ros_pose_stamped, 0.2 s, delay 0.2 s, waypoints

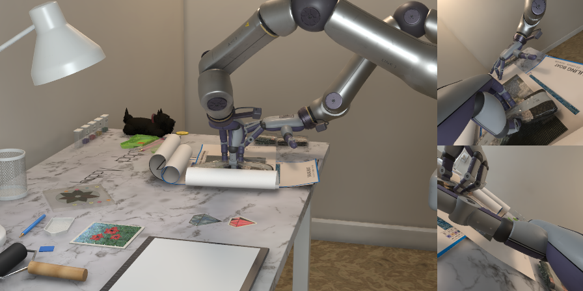R 639 166 727, 31 28 -91, 69 59 42, 99, tips 134 1 35, 28 116 137, 6 117 138, -21 151 116. L 541 364 773, 2 -12 -99, -59 80 -10, 26, tips 16 -27 137, 24 -69 138, 5 -70 138, -13 -64 134. Camera -645 1591 1284, 69 -68 -26, -70 -71 0
right_pose: {position: {x: 0.6390, y: 0.1662, z: 0.7268}, orientation: {x: 0.410, y: 0.886, z: 0.198, w: 0.085}}
right_gripper: {position: 0.0988}
right_thumb: {thumb_x: 0.1341, thumb_y: 0.0010, thumb_z: 0.0348}
right_index: {index_x: 0.0285, index_y: 0.1156, index_z: 0.1370}
right_middle: {middle_x: 0.0055, middle_y: 0.1169, middle_z: 0.1376}
right_ring: {ring_x: -0.0212, ring_y: 0.1507, ring_z: 0.1162}
left_pose: {position: {x: 0.5415, y: 0.3644, z: 0.7730}, orientation: {x: 0.311, y: -0.948, z: 0.058, w: 0.008}}
left_gripper: {position: 0.0259}
left_thumb: {thumb_x: 0.0163, thumb_y: -0.0271, thumb_z: 0.1375}
left_index: {index_x: 0.0240, index_y: -0.0692, index_z: 0.1385}
left_middle: {middle_x: 0.0055, middle_y: -0.0699, middle_z: 0.1381}
left_ring: {ring_x: -0.0129, ring_y: -0.0641, ring_z: 0.1340}

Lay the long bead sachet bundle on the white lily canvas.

right_pose: {position: {x: 0.6389, y: 0.1661, z: 0.7227}, orientation: {x: 0.410, y: 0.887, z: 0.194, w: 0.083}}
right_gripper: {position: 0.0981}
right_index: {index_x: 0.0282, index_y: 0.1152, index_z: 0.1373}
right_middle: {middle_x: 0.0055, middle_y: 0.1161, middle_z: 0.1378}
right_ring: {ring_x: -0.0209, ring_y: 0.1505, ring_z: 0.1163}
left_pose: {position: {x: 0.5405, y: 0.3638, z: 0.7690}, orientation: {x: 0.311, y: -0.948, z: 0.058, w: 0.008}}
left_gripper: {position: 0.0121}
left_thumb: {thumb_x: 0.0163, thumb_y: -0.0316, thumb_z: 0.1361}
left_index: {index_x: 0.0241, index_y: -0.0680, index_z: 0.1379}
left_middle: {middle_x: 0.0055, middle_y: -0.0707, middle_z: 0.1373}
left_ring: {ring_x: -0.0131, ring_y: -0.0634, ring_z: 0.1340}
